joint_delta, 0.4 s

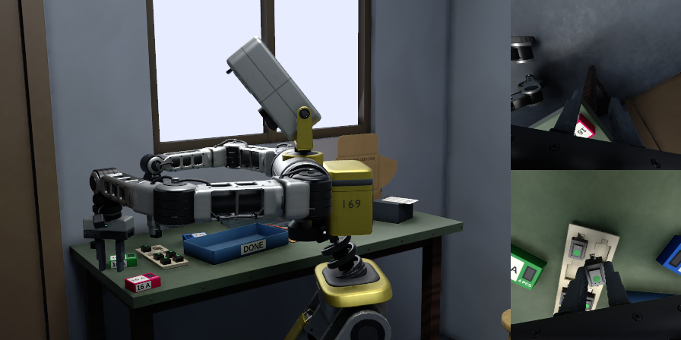R joints 89 62 -90 93 -90 89 63, 466 -345 75, 0 0 -100, -54 -84 0, 23. L joints 92 21 -89 76 -89 92 -51, 518 88 102, 0 0 -100, 96 -26 0, 36. Torso joints 334. Base. Camera 213 1512 557, -3 -99 -16, -100 4 -3

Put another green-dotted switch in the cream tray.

R475511501585487482813492 L500500500501500500500500 B500500500
